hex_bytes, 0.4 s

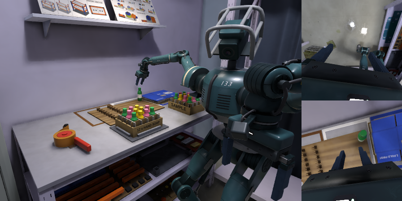R -96 325 1548, -30 90 31, 74 1 67, 42. L 216 273 340, 0 100 0, -46 0 89, 110. Base. Camera 512, 0 29 96, 100 0 0

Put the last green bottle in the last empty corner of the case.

A04A489E680A7F18039D5800800800800800800000800800800
